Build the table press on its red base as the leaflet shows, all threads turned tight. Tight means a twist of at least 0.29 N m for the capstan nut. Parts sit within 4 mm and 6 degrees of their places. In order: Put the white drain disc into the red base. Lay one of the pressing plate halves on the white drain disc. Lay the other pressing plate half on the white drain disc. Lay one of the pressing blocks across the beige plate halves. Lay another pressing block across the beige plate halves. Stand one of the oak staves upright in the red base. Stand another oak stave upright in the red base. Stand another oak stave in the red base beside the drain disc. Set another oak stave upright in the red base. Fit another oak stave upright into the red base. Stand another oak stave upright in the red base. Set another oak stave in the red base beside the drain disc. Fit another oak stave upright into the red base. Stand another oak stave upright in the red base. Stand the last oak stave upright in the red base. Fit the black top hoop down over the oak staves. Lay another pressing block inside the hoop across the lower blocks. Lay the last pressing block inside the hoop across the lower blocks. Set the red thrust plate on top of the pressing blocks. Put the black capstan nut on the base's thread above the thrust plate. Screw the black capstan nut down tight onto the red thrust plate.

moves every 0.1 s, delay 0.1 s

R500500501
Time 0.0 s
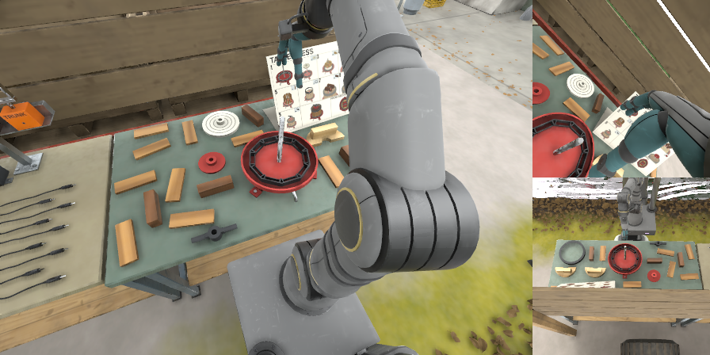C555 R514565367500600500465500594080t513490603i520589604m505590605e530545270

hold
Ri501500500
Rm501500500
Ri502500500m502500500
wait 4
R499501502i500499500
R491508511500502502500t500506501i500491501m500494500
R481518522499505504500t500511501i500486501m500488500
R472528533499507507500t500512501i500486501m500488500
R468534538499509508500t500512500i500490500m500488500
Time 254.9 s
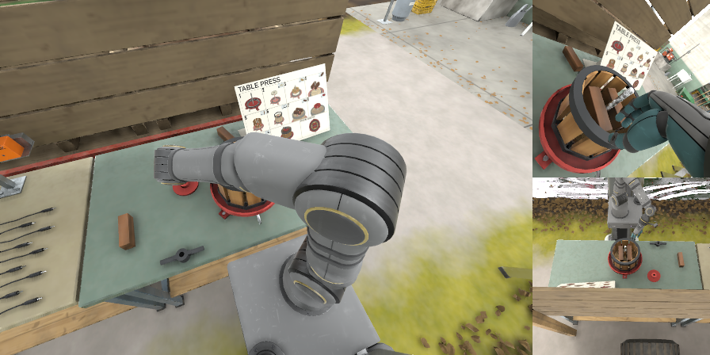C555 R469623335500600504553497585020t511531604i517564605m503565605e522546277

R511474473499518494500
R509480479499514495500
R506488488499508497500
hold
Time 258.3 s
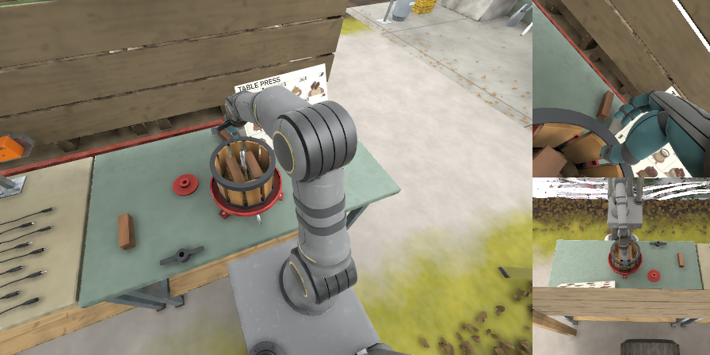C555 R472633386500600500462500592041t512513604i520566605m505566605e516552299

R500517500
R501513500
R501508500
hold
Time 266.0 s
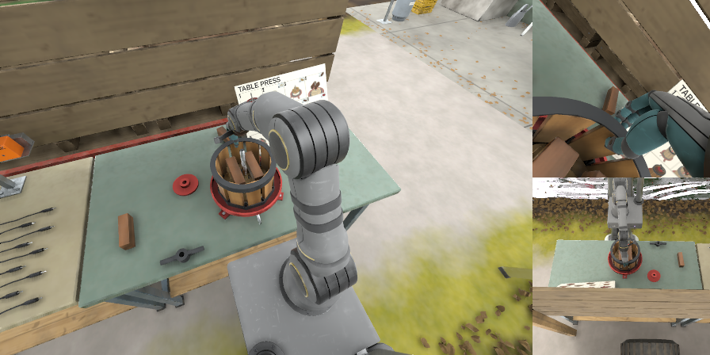C555 R472640385500600500462500592016t512524604i520552605m505552605e515553301

Rt500494500i500506500m500507500
R500500500t500493500i500508500m500509500
Rt500495500i500507500
hold
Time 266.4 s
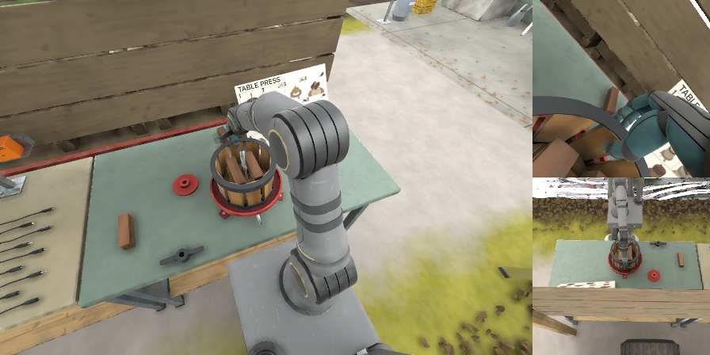C555 R472640385500600500462500592028t512518604i520559605m505559605e515553301

hold
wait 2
R501496500
R501491500
R501481501
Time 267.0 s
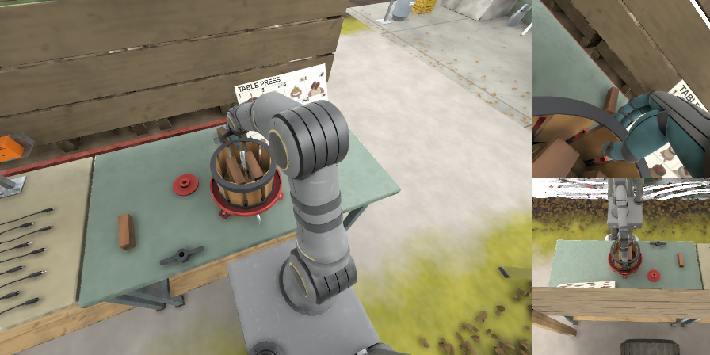C555 R472640385500600500462500592032t512517604i520562605m505562605e515553301

R500473501
R500470500
R500473500
R501482500
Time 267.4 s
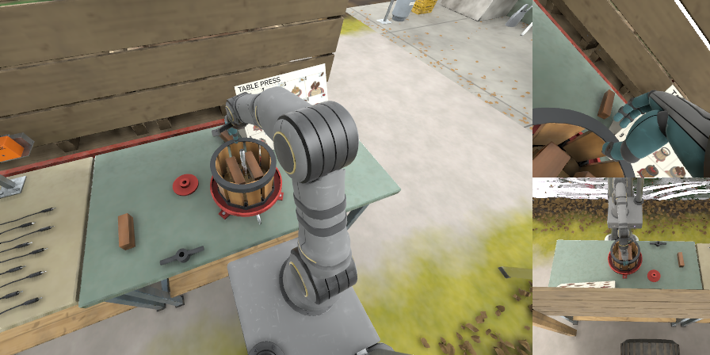C555 R472631385500600501462500592032t512517604i520562605m505562605e517551298

hold
hold
hold
R503486493497498498500
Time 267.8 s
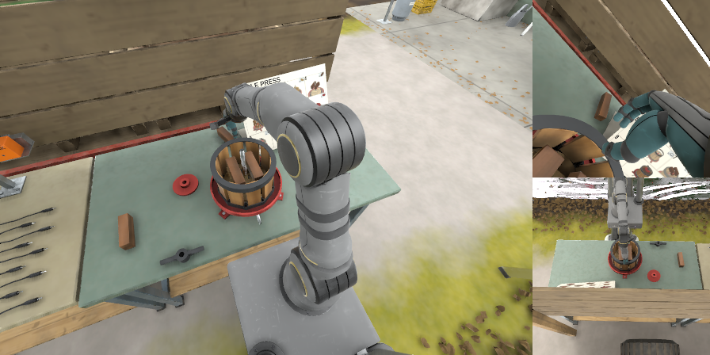C555 R472627385500600500462500592032t512517604i520562605m505562605e518550296

R506471485495496496500
R509457477493495494500
R511451473491495493500
R512447472491495492500
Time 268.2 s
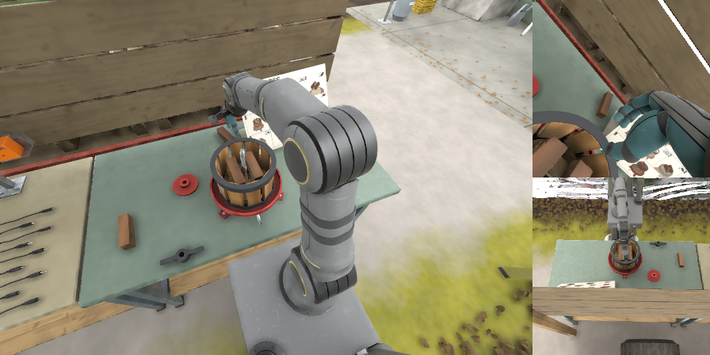C555 R474619380505600496458506591032t512517604i520562605m505562605e520549292

R512447472491494491500
R510454475492495492500
R508464481493496494500
R505479489
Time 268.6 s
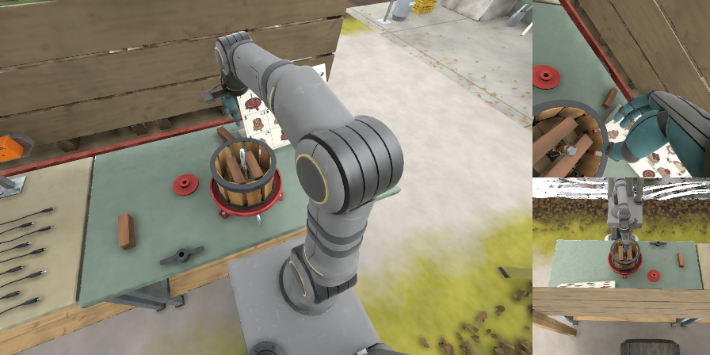C555 R479600369515598486454519586032t512517604i520562605m505562605e523547285

hold
hold
hold
R487509494501495499500t501497500i500503500m500503500
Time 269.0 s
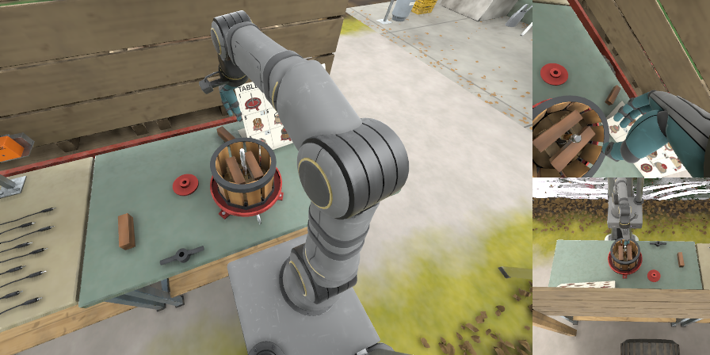C555 R480595366518597483453524585032t512517604i520562605m505562605e523546284

R473518486503489498500t501493500i500507500m500507500
R460527478505483497500
R454531475506481497500
R451533473506480498500t500498500
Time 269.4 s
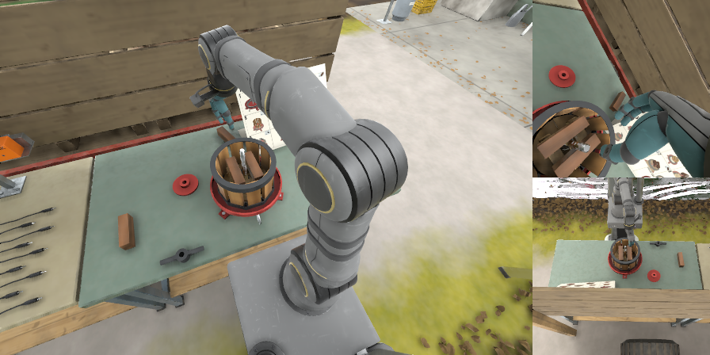C555 R472600362522597488444522580043t513512604i520567605m505567605e522546283

R450534473506479499500
R450533473507479499500
R450532472507479500500
R450532472506479500500
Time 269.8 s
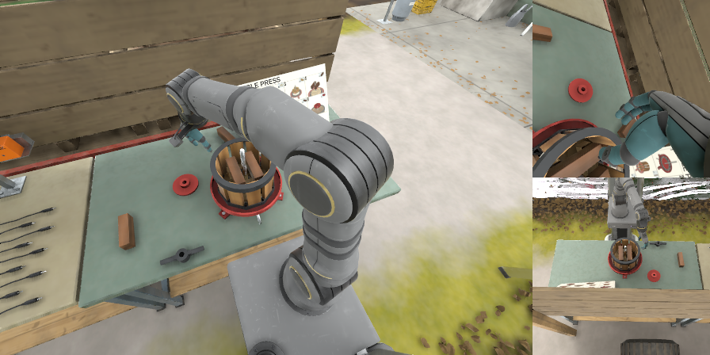C555 R454612352526597503425518564046t513510604i520569605m505569605e519547284

R451532472506479500500
R451532473506479501500
R451532472507479502500
R451532473507479502500
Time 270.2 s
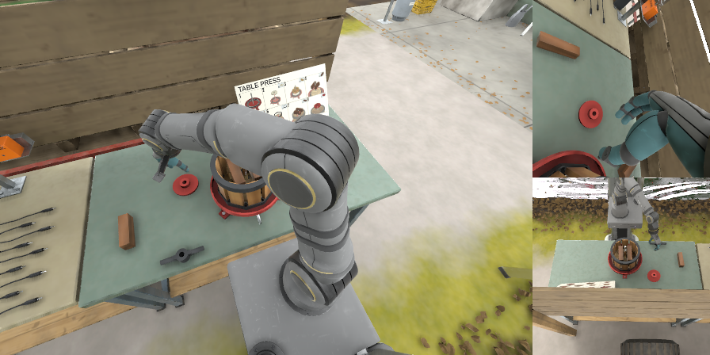C555 R435624342524596517411514543046t513510604i520569605m505569605e513549288

R451532473506478502500
R451533473506478502500
R452534473506478503500
R453534474506479504500
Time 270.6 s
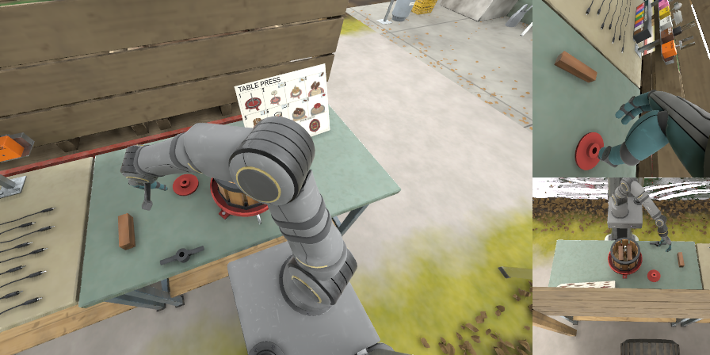C555 R417636332515594531402510519046t513510604i520569605m505569605e502554292

R454534475506479504500
R454535475506478504500
R455537476506478504500
R457540477505478505500
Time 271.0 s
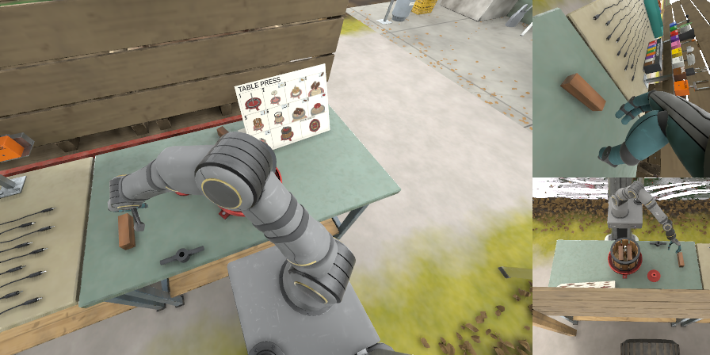C555 R399649322502592540400506492046t513510604i520569605m505569605e489563294

R461541480504479505500
R469538485504482505500
R478531490503486504500
R488519495502492503500
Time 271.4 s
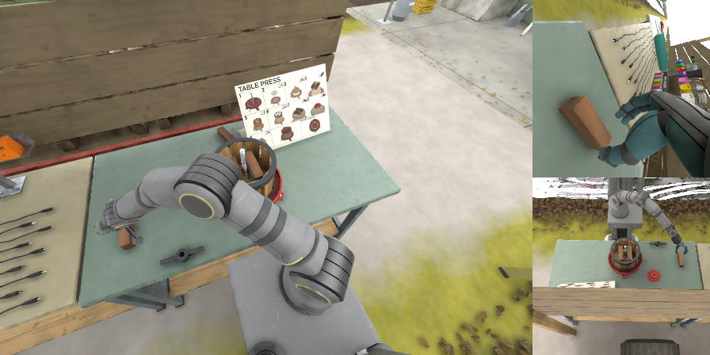C555 R384664314486589544406502466046t513510604i520569605m505569605e478576296

hold
R500501501500499501500
hold
hold
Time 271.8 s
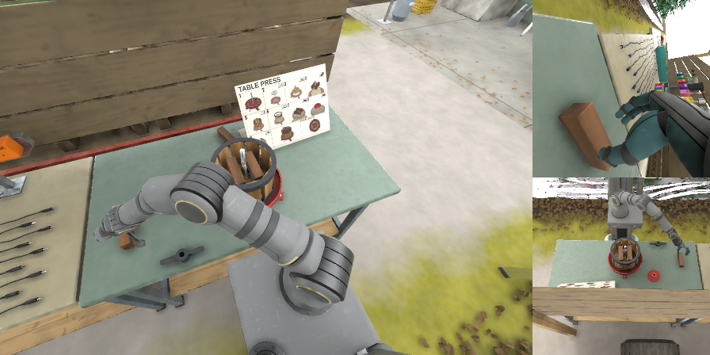C555 R380669313481588544409500459046t513510604i520569605m505569605e475580296

R500507501
R500516501
R500522501
R500522501
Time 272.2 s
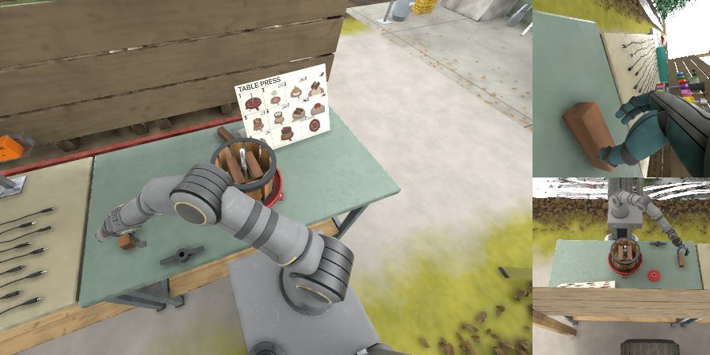C555 R380672313481588544409500459046t513510604i520569605m505569605e474582296

R501518501
R501513501
R501506501
R501503501
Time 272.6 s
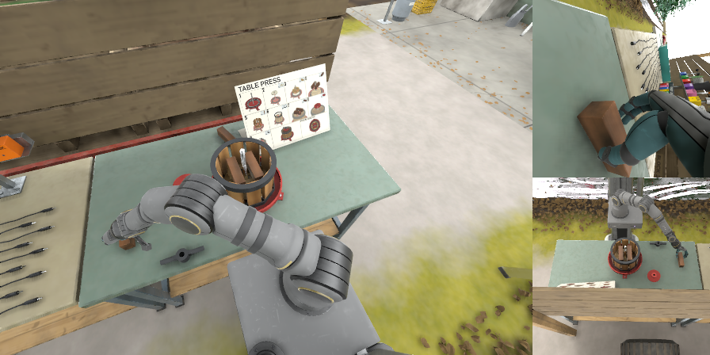C555 R380679313480588544409500459046t513510604i520569605m505569605e471586294

hold
hold
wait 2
Rt500503500i500497500m500497500
Rt500506500i500495500m500495500
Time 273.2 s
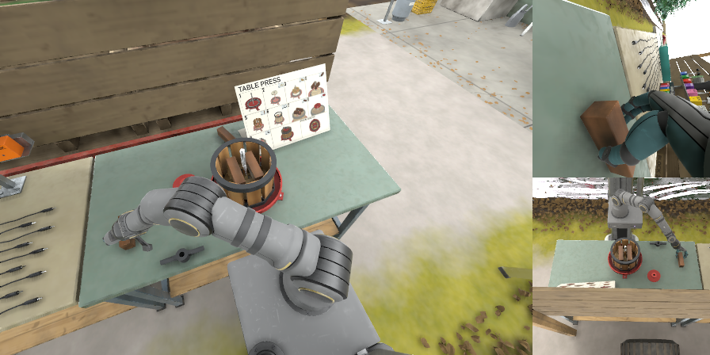C555 R380680313481588544409500459046t513510604i520569605m505569605e471587293

Ri500495500
Rt500505500i500495500m500495500
Rt500504500i500496500m500495500
Rt500504500i500496500m500495500
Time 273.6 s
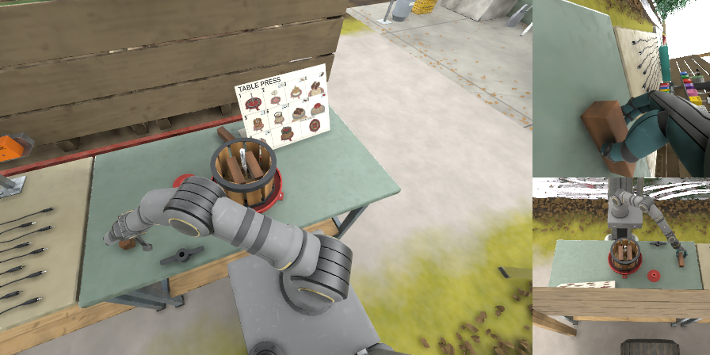C555 R380680313481588544409500459034t513516604i520563605m505563605e471587293

Rt500504500i500496500m500495500
Rt500501500i500501500m500499500
Rt500510498i499496500m500496499
Rt501521494i499492498m500491496
R501498501t502527491i499487497m500487495
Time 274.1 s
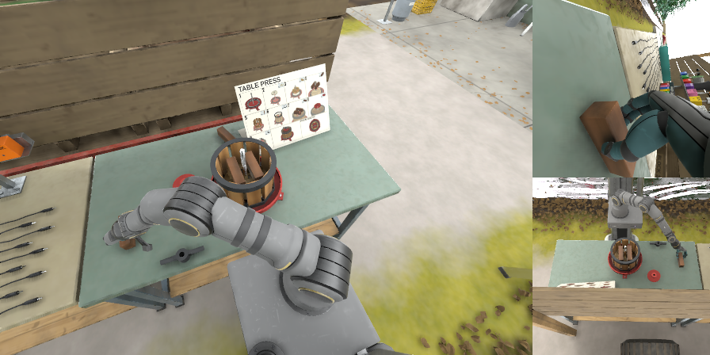C555 R380680313481588544409500459031t513517605i520561605m505561606e471587293

R501492500
R501483500t502526491i499486496m499486495
R501473501
R501465501
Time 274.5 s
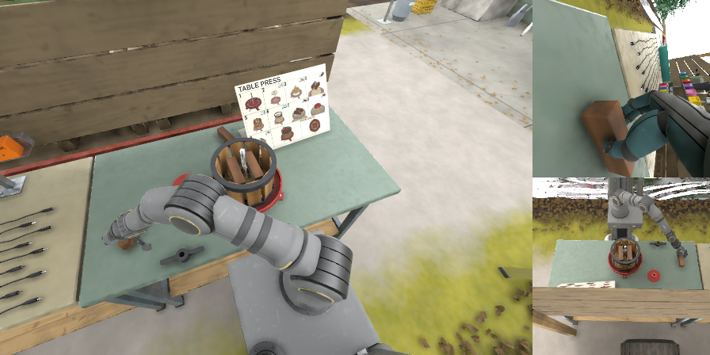C555 R380678313481588544409500459028t513519604i520560605m506560605e472585294

R501466501
R500471500
R500483500
hold
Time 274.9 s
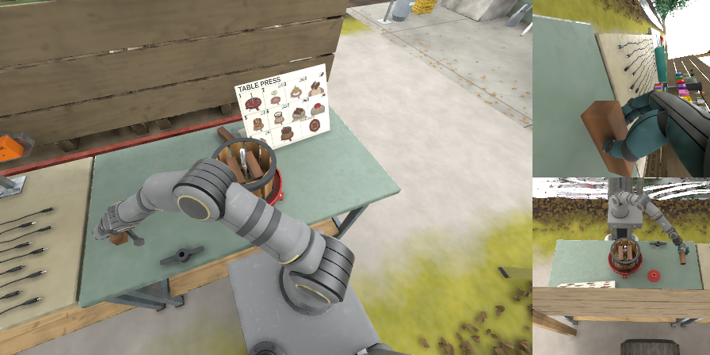C555 R380666313481588544409500459028t513519604i520560605m505560605e477579298

R501498500
hold
hold
R506489513500506500500
R512478526500512500500
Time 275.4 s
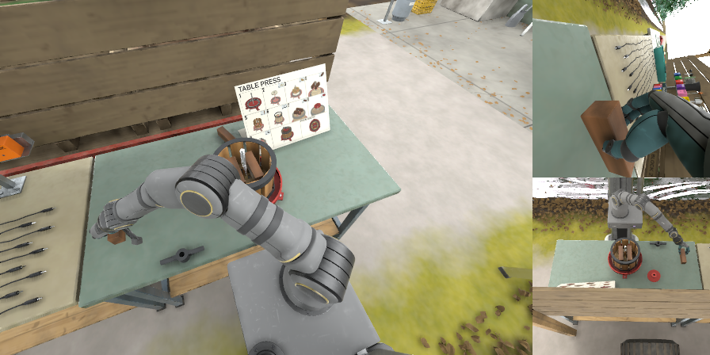C555 R380664313481588544409500459028t513519604i520560605m505560605e477578299

R518468538500518500500
R522465543500521500500
R525464546501523500500
R527464546501523500500
